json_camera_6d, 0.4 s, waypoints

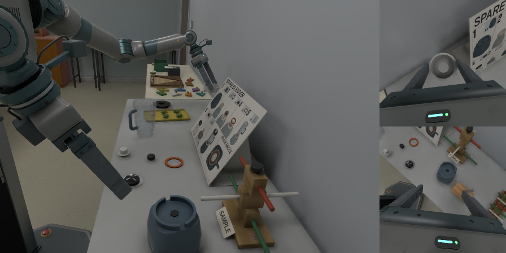R -156 79 447, 29 69 66, 67 35 -65, 128. L 119 -220 1299, 46 86 22, -30 38 -87, 89. Base. Camera 550, 6 -91 -42
{"right": {"position": [-0.156, 0.079, 0.447], "rotation": [0.682, -0.636, 0.362, 0.672, 0.348, -0.654], "gripper": 0.128}, "left": {"position": [0.119, -0.220, 1.299], "rotation": [0.834, -0.340, -0.435, -0.300, 0.381, -0.874], "gripper": 0.089}, "base": [0.000, 0.000, 0.000]}

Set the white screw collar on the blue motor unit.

{"right": {"position": [-0.156, 0.079, 0.447], "rotation": [0.681, -0.636, 0.362, 0.672, 0.348, -0.654], "gripper": 0.128}, "left": {"position": [0.098, -0.314, 1.196], "rotation": [0.737, -0.261, -0.624, -0.545, 0.316, -0.776], "gripper": 0.079}, "base": [0.000, 0.000, 0.000]}
